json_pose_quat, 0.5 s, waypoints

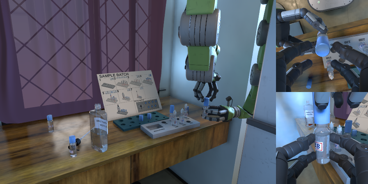R 296 -124 850, 34 94 0, 94 -34 0, 20, tips 18 -17 147, 18 19 147, -18 19 146, -18 -17 147. L 313 -123 930, 0 -1 -100, 21 98 -1, 34, tips 18 25 147, 18 -25 147, -18 -25 146, -18 24 147. Base. Camera -347 646 1206, 85 -47 -25, -48 -88 1
{"right": {"position": [0.296, -0.124, 0.850], "rotation": [0.406, -0.579, -0.404, -0.580], "gripper": 0.020, "thumb": [0.018, -0.017, 0.147], "index": [0.018, 0.019, 0.147], "middle": [-0.018, 0.019, 0.146], "ring": [-0.018, -0.017, 0.147]}, "left": {"position": [0.313, -0.123, 0.930], "rotation": [0.002, -0.107, -0.994, 0.004], "gripper": 0.034, "thumb": [0.018, 0.025, 0.147], "index": [0.018, -0.025, 0.147], "middle": [-0.018, -0.025, 0.146], "ring": [-0.018, 0.024, 0.147]}, "base": [0.000, 0.000, 0.000]}

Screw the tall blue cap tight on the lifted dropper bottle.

{"right": {"position": [0.296, -0.124, 0.851], "gripper": 0.005, "thumb": [0.018, 0.002, 0.139], "index": [0.018, -0.007, 0.136], "middle": [-0.018, -0.005, 0.136], "ring": [-0.018, 0.007, 0.136]}, "left": {"position": [0.316, -0.124, 0.931], "rotation": [-0.001, -0.116, -0.993, -0.002], "gripper": 0.012, "thumb": [0.018, 0.016, 0.146], "index": [0.018, -0.016, 0.146], "middle": [-0.018, -0.017, 0.146], "ring": [-0.018, 0.015, 0.146]}}
